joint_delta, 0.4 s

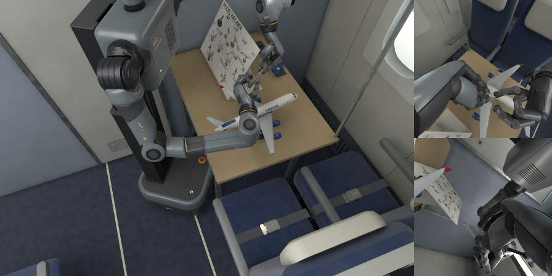R joints 10 16 -20 90 -65 83 14, 442 42 1141, 36 93 -2, -91 35 22, 19, tips 17 29 123, 25 65 124, 6 64 124, -13 40 67. L joints 47 67 -39 111 -93 74 -114, 471 79 1177, -38 -50 -77, -89 -4 46, 0, tips 17 -38 123, 24 -51 124, 6 -45 64, -14 -43 56. Torso joints 811. Base. Camera 530 -736 1939, -20 51 -84, 96 27 -6

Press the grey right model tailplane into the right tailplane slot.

R517489491480496491496501t500500500i500500500m500500500r500500500 L500500500501500500501500t505488496i499511495m500500500r500500500 B500500500
